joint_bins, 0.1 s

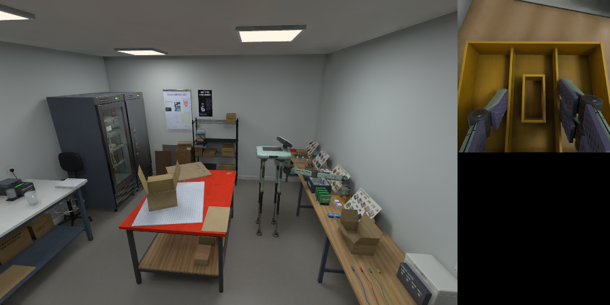R joints 37 96 -107 35 -103 78 80, 917 -364 831, 11 -50 -86, -98 -20 0, 57. Torso joints 619. Base. Camera -387 -2792 2255, -8 94 -33, 100 8 0

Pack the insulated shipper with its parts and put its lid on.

128 129 128 128 128 129 128 99 128 128 128 128
